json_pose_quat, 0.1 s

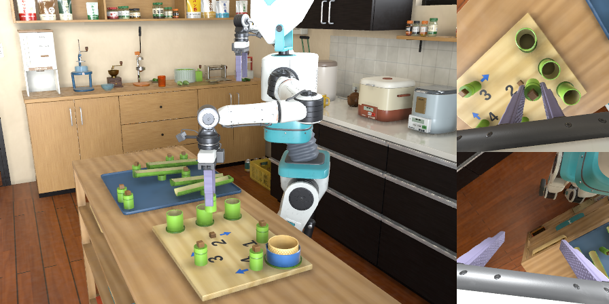R 299 -270 374, 0 0 -100, 0 100 0, 128. L 212 641 121, 0 -1 -100, 13 -99 1, 34. Base. Camera -137 1858 656, 22 -93 -29, -97 -23 -1
{"right": {"position": [0.299, -0.270, 0.374], "rotation": [0.000, 0.000, 1.000, 0.000], "gripper": 0.128}, "left": {"position": [0.212, 0.641, 0.121], "rotation": [0.004, 0.998, 0.066, -0.001], "gripper": 0.034}, "base": [0.000, 0.000, 0.000]}

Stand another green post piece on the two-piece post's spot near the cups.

{"left": {"position": [0.199, 0.673, 0.095], "rotation": [0.000, 0.999, 0.051, 0.001], "gripper": 0.027}}
